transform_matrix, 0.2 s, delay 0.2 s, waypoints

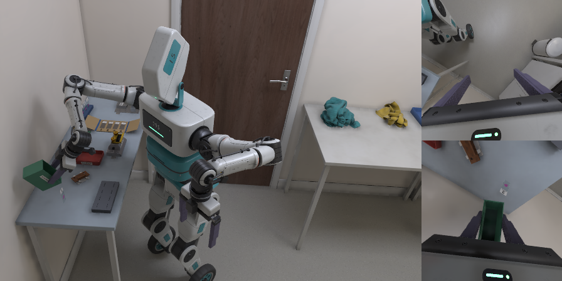R 544 -224 164, 45 -41 -79, 43 88 -22, 54. L 351 488 313, 0 0 -100, -1 100 0, 128. Base. Camera 903 1020 1262, -59 -54 -60, -72 69 7
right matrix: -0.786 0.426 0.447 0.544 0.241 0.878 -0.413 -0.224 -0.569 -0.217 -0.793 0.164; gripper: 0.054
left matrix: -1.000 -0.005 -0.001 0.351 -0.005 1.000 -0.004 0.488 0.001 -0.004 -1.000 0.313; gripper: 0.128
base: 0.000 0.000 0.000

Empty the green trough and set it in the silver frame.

right matrix: -0.915 0.258 0.309 0.531 0.151 0.931 -0.331 -0.211 -0.373 -0.257 -0.892 0.174; gripper: 0.046
left matrix: -1.000 -0.005 -0.001 0.350 -0.005 1.000 -0.004 0.489 0.001 -0.004 -1.000 0.313
